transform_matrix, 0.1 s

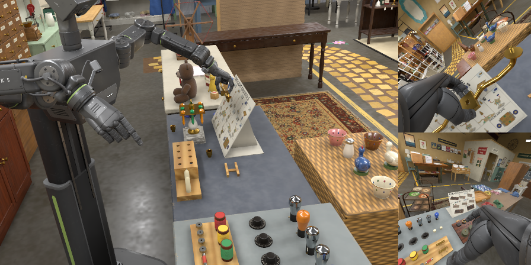R 501 -358 567, 21 44 -87, 90 -44 0, 53, tips 12 -5 104, 12 84 105, 5 37 62, -8 34 55, -18 33 50. L 371 558 309, 1 0 -100, -87 -50 -1, 30, tips 13 -18 105, 20 -60 105, 6 -61 105, -8 -35 47, -18 -35 43. Base. Camera 986 -981 961, -39 80 -46, 91 41 -7
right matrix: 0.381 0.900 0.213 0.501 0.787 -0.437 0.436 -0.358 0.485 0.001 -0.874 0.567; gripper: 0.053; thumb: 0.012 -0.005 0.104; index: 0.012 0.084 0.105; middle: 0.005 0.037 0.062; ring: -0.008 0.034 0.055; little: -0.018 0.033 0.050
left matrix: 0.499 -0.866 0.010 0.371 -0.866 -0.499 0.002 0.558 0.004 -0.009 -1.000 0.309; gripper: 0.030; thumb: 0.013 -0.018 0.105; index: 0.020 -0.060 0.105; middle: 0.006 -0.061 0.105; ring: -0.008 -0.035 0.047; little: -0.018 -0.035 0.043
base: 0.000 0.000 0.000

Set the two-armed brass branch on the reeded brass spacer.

right matrix: 0.381 0.899 0.214 0.501 0.786 -0.437 0.437 -0.358 0.486 0.001 -0.874 0.567; index: 0.012 0.083 0.105; middle: 0.005 0.037 0.061; little: -0.018 0.033 0.049
left matrix: 0.500 -0.866 0.003 0.298 -0.866 -0.500 -0.003 0.580 0.004 -0.001 -1.000 0.310; gripper: 0.015; thumb: 0.015 -0.049 0.094; index: 0.018 -0.044 0.101; middle: 0.004 -0.045 0.100
